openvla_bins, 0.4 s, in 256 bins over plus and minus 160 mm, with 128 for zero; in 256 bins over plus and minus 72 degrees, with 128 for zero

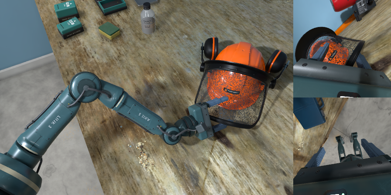R -114 343 399, 8 63 78, -35 75 -57, 110. L 265 45 894, 92 -34 19, 28 92 29, 75. Camera 827, -8 -63 -78

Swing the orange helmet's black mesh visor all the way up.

128 128 128 128 128 128 255 128 128 128 128 128 128 58
